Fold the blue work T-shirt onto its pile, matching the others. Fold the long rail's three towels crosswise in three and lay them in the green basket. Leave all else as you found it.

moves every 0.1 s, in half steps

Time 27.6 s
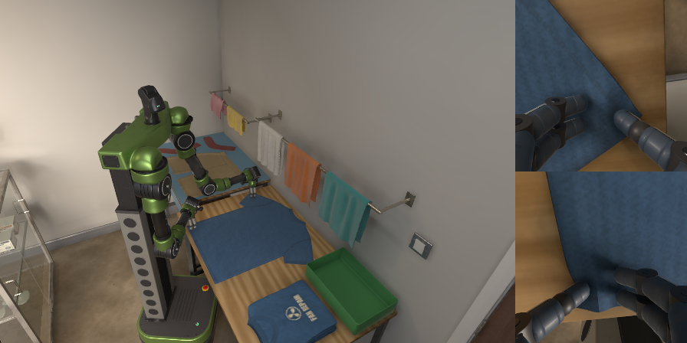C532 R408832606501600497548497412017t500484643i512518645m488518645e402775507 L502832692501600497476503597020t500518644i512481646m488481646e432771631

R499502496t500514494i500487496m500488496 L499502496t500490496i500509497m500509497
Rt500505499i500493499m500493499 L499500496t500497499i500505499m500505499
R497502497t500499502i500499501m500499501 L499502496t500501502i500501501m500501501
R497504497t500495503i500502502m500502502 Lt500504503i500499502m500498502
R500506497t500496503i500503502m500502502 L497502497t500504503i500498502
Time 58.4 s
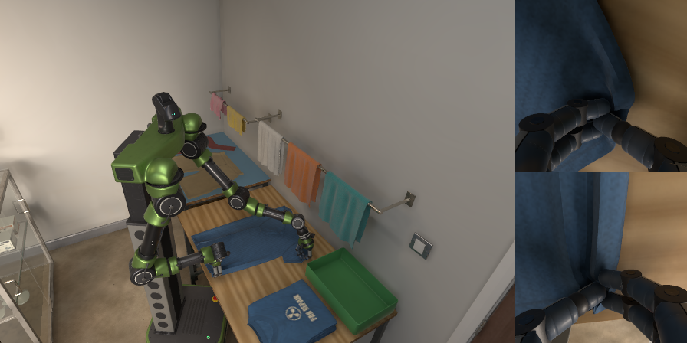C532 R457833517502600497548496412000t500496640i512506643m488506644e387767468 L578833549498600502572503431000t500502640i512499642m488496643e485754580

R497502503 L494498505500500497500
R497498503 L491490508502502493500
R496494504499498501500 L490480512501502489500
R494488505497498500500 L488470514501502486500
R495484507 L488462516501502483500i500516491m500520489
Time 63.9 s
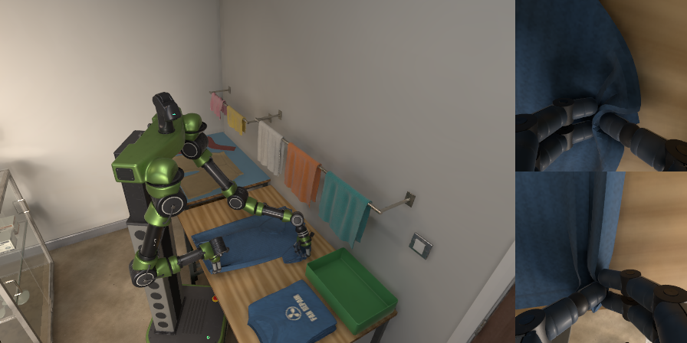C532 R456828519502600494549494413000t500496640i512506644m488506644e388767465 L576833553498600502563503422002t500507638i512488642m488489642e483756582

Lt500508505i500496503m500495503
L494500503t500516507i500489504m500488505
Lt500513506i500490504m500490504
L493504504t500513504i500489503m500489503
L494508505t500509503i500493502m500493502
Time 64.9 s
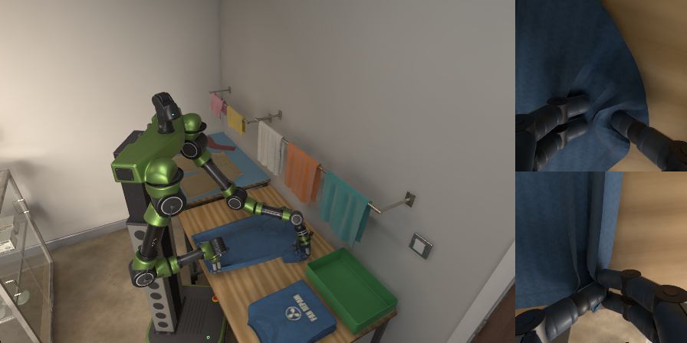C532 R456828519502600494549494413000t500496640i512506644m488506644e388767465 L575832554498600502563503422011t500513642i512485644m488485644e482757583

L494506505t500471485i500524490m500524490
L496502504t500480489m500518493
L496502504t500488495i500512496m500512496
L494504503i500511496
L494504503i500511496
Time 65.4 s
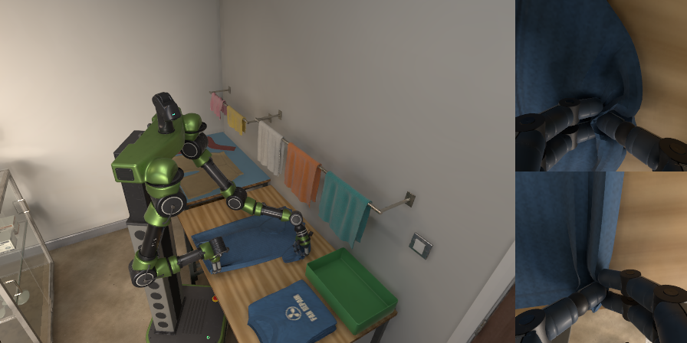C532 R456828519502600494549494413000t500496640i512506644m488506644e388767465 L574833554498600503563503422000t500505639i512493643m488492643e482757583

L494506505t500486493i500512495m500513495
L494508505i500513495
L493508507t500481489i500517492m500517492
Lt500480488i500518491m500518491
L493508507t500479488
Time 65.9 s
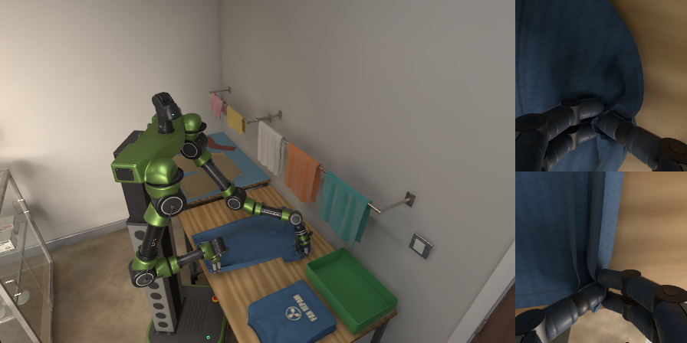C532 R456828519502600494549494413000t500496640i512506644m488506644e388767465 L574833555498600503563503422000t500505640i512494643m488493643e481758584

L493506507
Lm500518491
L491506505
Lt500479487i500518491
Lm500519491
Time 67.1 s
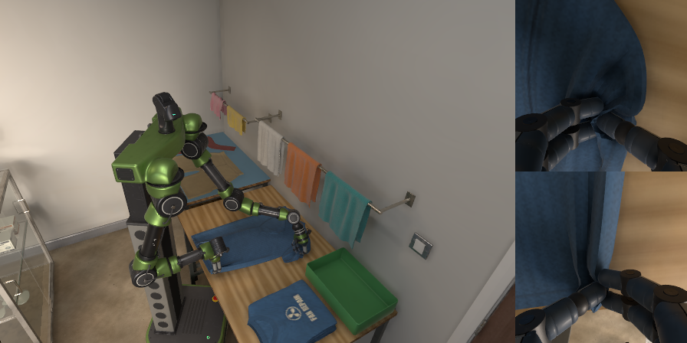C532 R456828519502600494549494413000t500496640i512506644m488506644e388767465 L573831557502600503563501422000t500505640i512493643m488493644e477761585

R499496501499500499500 L487464515501502483500i500519490m500519490
R499496501 L486458518501502480500
R499494501 L483456520500502479500
R497492503500502497500 L483452523501502477500
R495486507496502496500 L480450529503502476500
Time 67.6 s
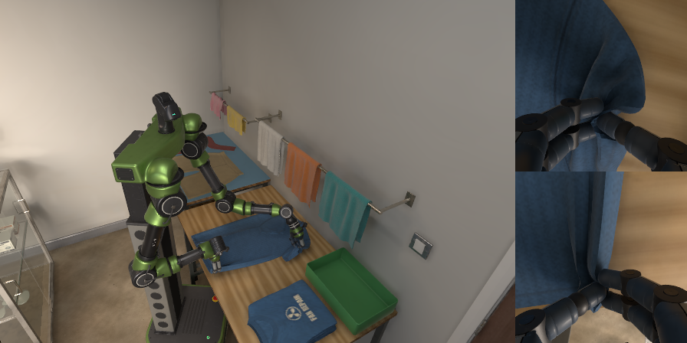C532 R456827520503600494548493413000t500496640i512506644m488506644e388767465 L570822561517598503561492421000t500505640i512493643m488493644e466767588

R494482511495500494500 L477446534506502473500
R491476517492500494500 L473446538506502473500
R488474519492500494500 L471448543506502473500
R485474522490500495500 L468450545504500475500
R485478522490500495500 L468454548503500476500
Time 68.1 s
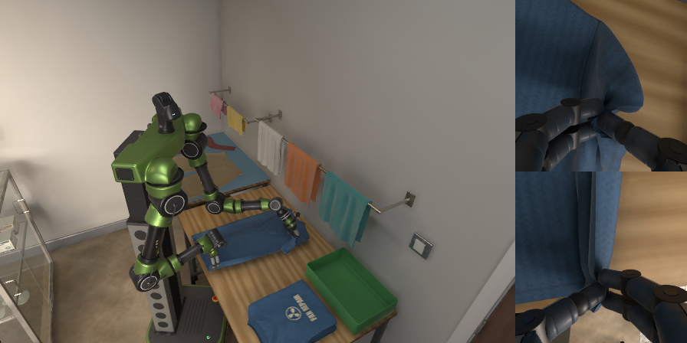C532 R454822523507599488548486413000t500496640i512506644m488506644e392767460 L565811569536593506558483420000t500505640i512493643m488493644e452772591

R486480523490500495500 L468456551501500480500
R486480523490500495500 L466460552499502482500
R485482525490500495500 L466464555498502486500
R482486525490500495500 L465468556496502487500
R483488526490500495500 L465474559495502488500
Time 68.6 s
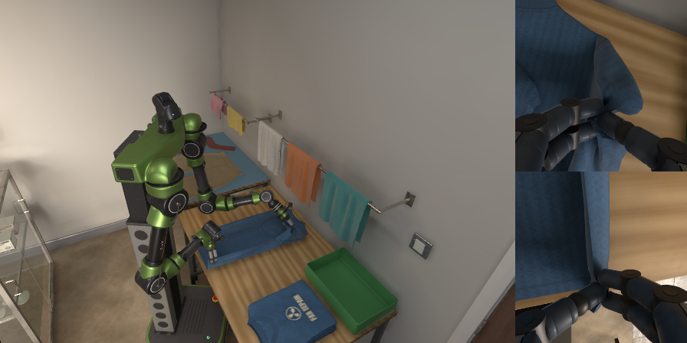C532 R452819528511597480547478415000t500496640i512506644m488506644e400769457 L559803581547588504554475420000t500505640i512493643m488493644e439775594

R483490526490500492500 L463480561492504491500
R483494526489500494500 L464486562492504494500
R482496527490500495500 L463492563492504494500
R482500527490500495500 L463502563493504495500
R482502527492500494500 L463506563495504494500
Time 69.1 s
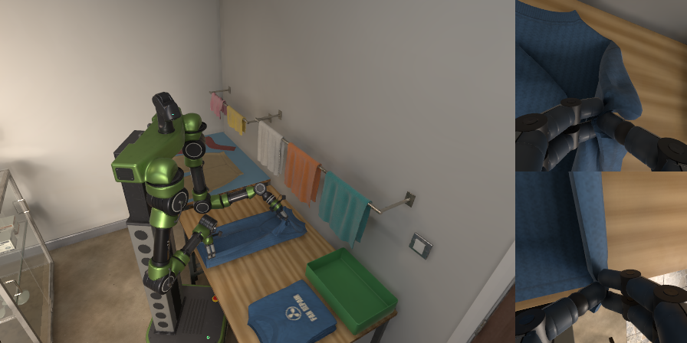C532 R449818534515595473546469417000t500496640i512506644m488506644e408771458 L552802594551586497550468420000t500505640i512494643m488493644e431775595

R482504527492500494500 L462510562495504494500
R482506527492500494500 L462514562492502494500
R483510526490500495500 L463522561492502494500
R485512525490500495500 L463528558493502495500
R485516525490500495500 L466534555495504494500
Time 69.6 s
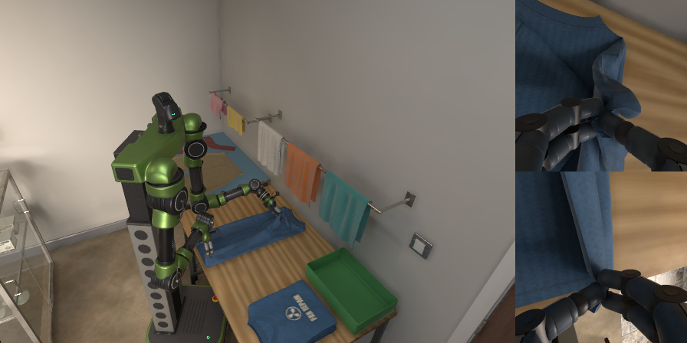C532 R446820539518592467545462419000t500496640i512506644m488506644e414773463 L544806607554583491547461421000t500505640i512494643m488493644e426775594

R485516525492500494500 L468538554495504494500
R485520522492500494500 L469544550492504494500
R486520521492500494500 L471546548492502494500
R486522518490500495500 L474550543493502495500
R489524515490500495500 L477550537495502494500
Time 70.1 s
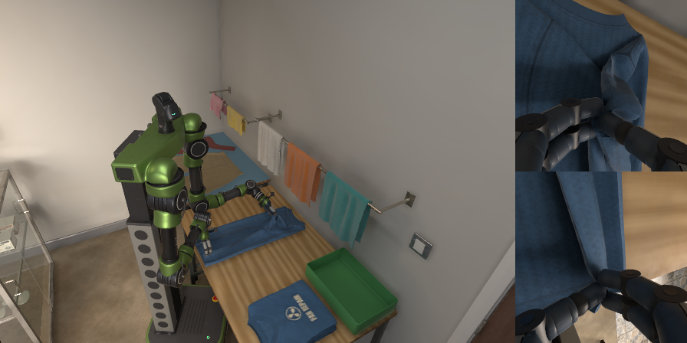C532 R443824544522589460543454422000t500496640i512506644m488506644e418774468 L539816617558580485543455422000t500505640i512494643m488493644e426775593

R491524511490500495500 L482550530495502494500
R492522510493500495500 L485548525495502494500
R494520508493500495500 L488544519496502496500
R494518505493500495500 L489540515496502496500
R496516504 L491534511497502497500
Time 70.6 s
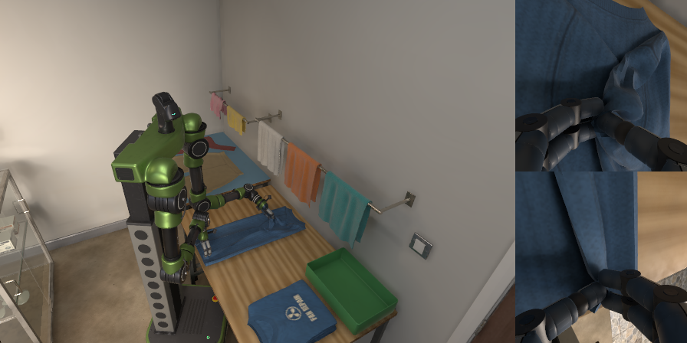C532 R442828545525586455541448425000t500496640i512506644m488506644e420775472 L536826622560577481540450423000t500505640i512494643m488493644e428775594

R497514503496500498500 L493530507496502498500
hold
R497504500499500499500
hold
hold
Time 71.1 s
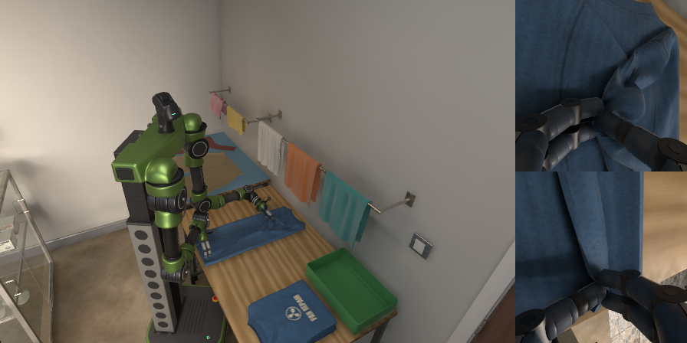C532 R442830546526585454541447426000t500496640i512506644m488506644e420775474 L536829623561577480539449423000t500505640i512494643m488493644e429775595

hold
hold
L500500500
R500500497
L500500497
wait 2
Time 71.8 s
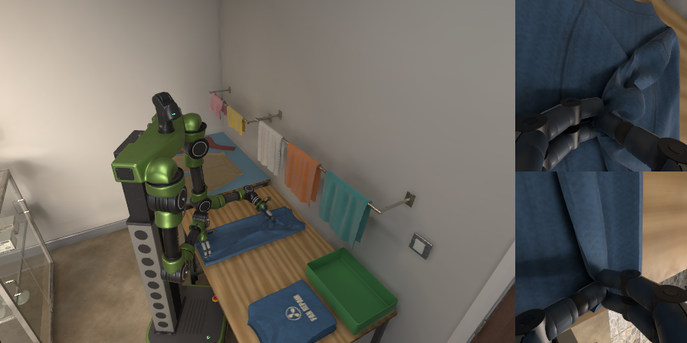C532 R442830546526585454541447426000t500496640i512506644m488506644e420775473 L536829623561577480539449424000t500505640i512494643m488493644e429775596

hold
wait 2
R497498500t500519488i500482491m500483491 L497496503503500500500t500481489i500517492m500517492
R496496501501500501500t500507497i500493497m500493497 L496494504504502502500t500493497i500506497m500507497
R494494505506500503500t500493504i500506502m500506502 L495490507507502505500t500507504i500495502m500495502
R493492507507500505500t500487505i500511503m500511503 L497488508507502507500t500514505i500489503m500490503
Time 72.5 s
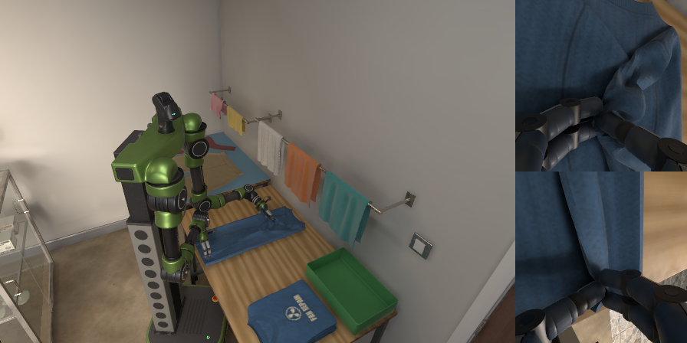C532 R441829546525586455541449425000t500493642i512508645m488508645e420775473 L535828623559578481539452422000t500507642i512492644m488492644e429775595

R493492507508498503500t500482505i500515503m500515503 L495488510510502508500t500518505i500486503m500486503
R494492508508498503500t500489503i500509502m500509502 L494488508511502509500t500512503i500491502m500491502
R494492508510500505500t500491500i500508500m500508500 L494488508509500510500t500508501i500492501m500492501
R494492505511500506500t500497500i500503500m500503500 L495490507509500510500t500503500i500496500m500496500
R494494505511500506500t500494500i500506500m500506500 L497490506508500512500t500505500i500494500m500494500
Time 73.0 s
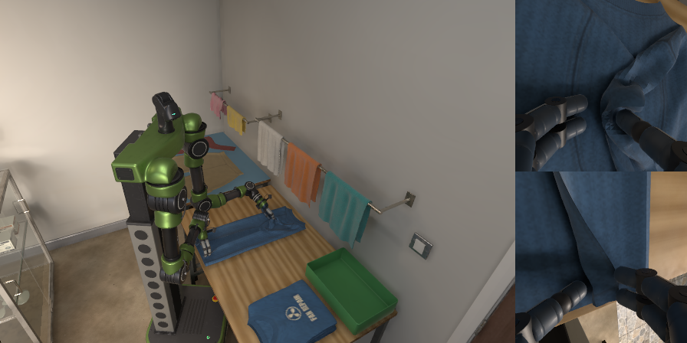C532 R440828548522589461543455422026t500477646i512521647m488521647e420775472 L535826626553583486542460419027t500523646i512479647m488479647e429775596

R496496504511500506500t500497500i500504500m500504500 L496490504508500512500t500503500i500497500m500497500
R496496504512500508500t500494500i500507500m500507500 L496490504508500512500t500506500i500494500m500494500
R496494504512500508500t500497500i500503500m500503500 L496490504507500510500t500503500i500497500m500497500
R496494504511500506500t500494500i500506500m500506500 L496492504507500510500t500506500i500494500m500494500
R496496504511500506500 L496492504508500509500
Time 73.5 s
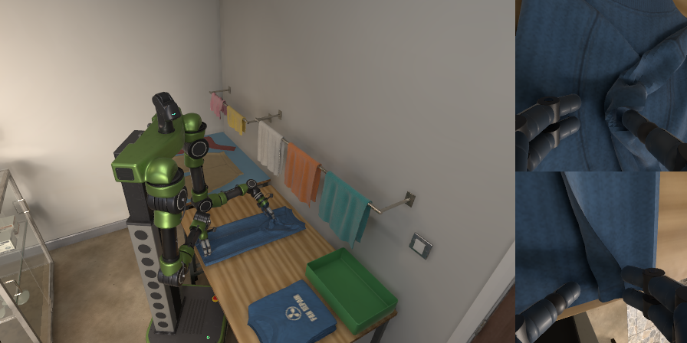C532 R440827549518593468545464419038t500472646i512527647m488527647e419774469 L534825627547588490545467417038t500528646i512473647m488473647e430775596

R497496503510500505500 L496492504508500509500
R497496503507500505500 L497494503507500507500
hold
hold
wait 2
R499500499501500499500 L499496499
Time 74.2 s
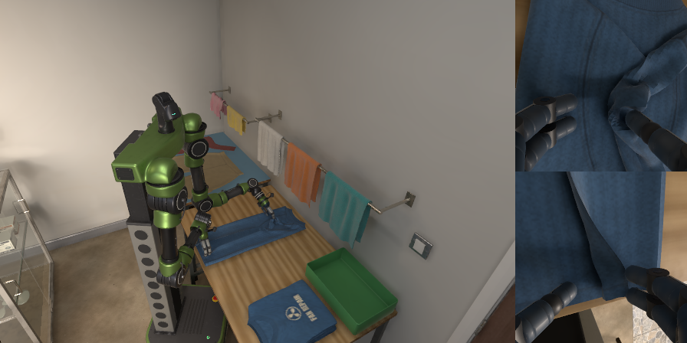C532 R439826550515595472546469417045t500468646i512530647m488531647e418774468 L534824627543590494546473416045t500532646i512470647m488470647e431775597

R500500497504500502500 L503492492501500501500
R502498496507500502500 L506488483501500504500
R505498493510500505500 L513484475504500507500
R506498492511500506500 L516482467507500510500
R506498492515500508500 L520478460509500510500
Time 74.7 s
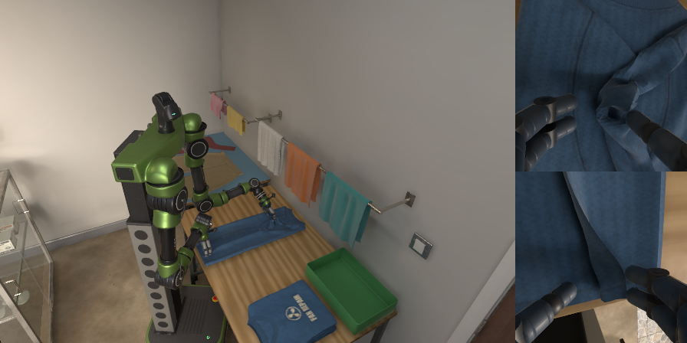C532 R440826550513597477547474416045t500468646i512530647m488531647e416773465 L535822624539592496547476415045t500532646i512470647m488470647e431775597

R506498489518500511500 L523478454511500512500
R509498489521500511500 L525480447511502515500
R510498491524502511500 L528484442512502516500
R509500492524502511500 L531490439509502516500
R507502493522500512500 L530498438508500515500
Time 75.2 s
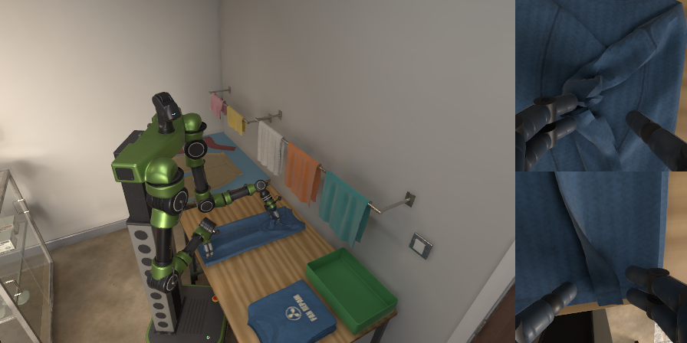C532 R442826548505600492548491413045t500468646i512530647m488531647e410771459 L541819613529596503548488413045t500532646i512470647m488470647e435775597

R507502493522500512500 L528504439505500514500
R507504493521500511500 L527510440505500514500
R506506495521500511500 L524514443504500516500
R506506497522500512500 L519520450504502516500
R501508501523500514500 L510530469501502516500
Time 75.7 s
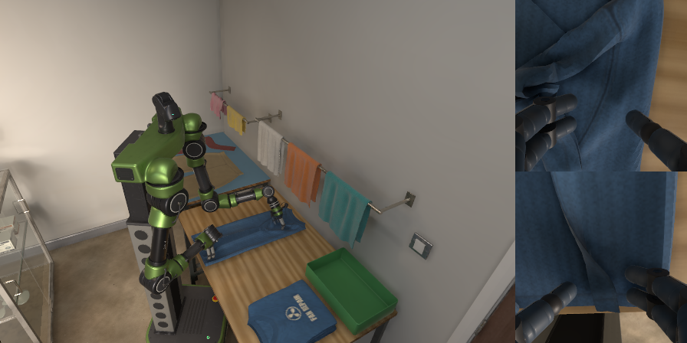C532 R444827547496600508548509413045t500468646i512530647m488531647e403770458 L546821601518598507549497413045t500532646i512470647m488470647e443774597

R498508504522500512500 L498538491498500513500
R492506512517500509500 L484530518
R488502519510500505500 L473516538498500504500
R485500522 L465506551
R483500523 L463500555
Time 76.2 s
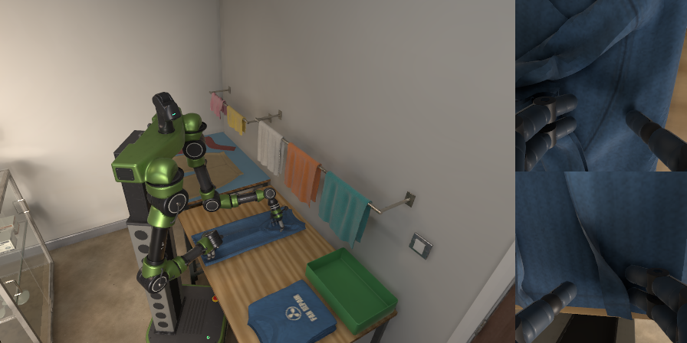C532 R442828550490598518547521414045t500468646i512530647m488531647e401770459 L543827604512599506549500413045t500532646i512470647m488470647e444774598

R485500522 L465498556
R485500522 L463498558
R486500523 L463498558
R483500526 L462498556
R482500527 L462498556
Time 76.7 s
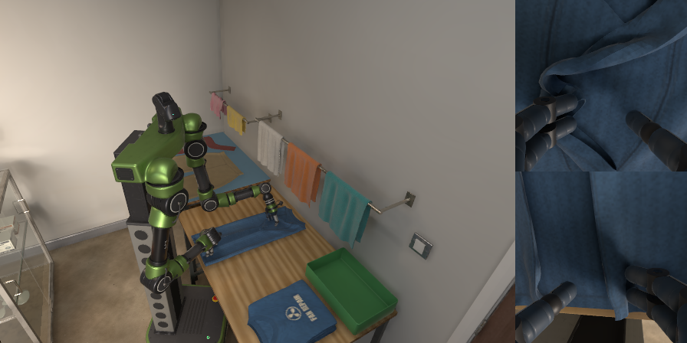C532 R439829555490598518547521414045t500468646i512530647m488531647e405770459 L536827617512599506549499413045t500532646i512470647m488470647e440775599

R482498527 L461500555
R480498529 L459502556
R482498530 L461502555
R480500529 L461500555
R482498527 L462500556
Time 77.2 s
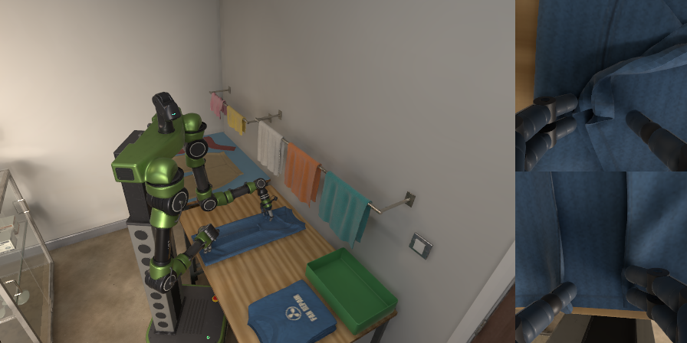C532 R436828562490598518547521414045t500468646i512530647m488531647e409771460 L528827629512599506549499413045t500532646i512470647m488470647e437775600

R482498527 L462500556
R482496527 L462500556
R485494525 L461498555501500499500
R489490521499500499500 L461494552503500497500
R498478513494500497500 L461482538506500492500
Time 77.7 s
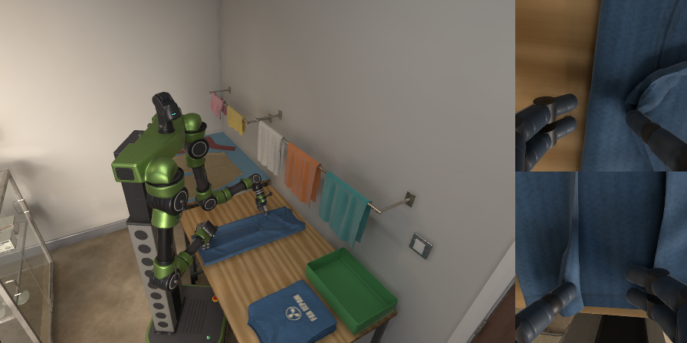C532 R433828567490598518547521414045t500468646i512530647m488531647e413773463 L521827641513599507549499413045t500532646i512470647m488470647e436775601

R506466503493500495500 L462470524508500488500
R512460495493500495500 L467462508508500488500
R513460491494500497500 L473458500508500490500
R515466489494500497500 L479464495506500492500
R510472491 L483470494
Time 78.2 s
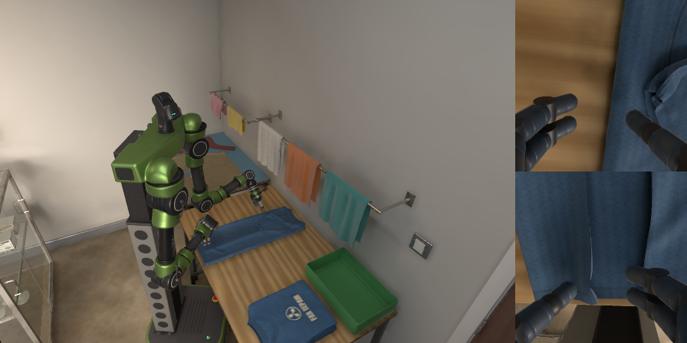C532 R435820567493599514548516414045t500468646i512530647m488531647e414773465 L515820644521597511549500413045t500532646i512470647m488470647e430775596

R507482493 L489482494502500496500
hold
hold
hold
L506500489500498500500
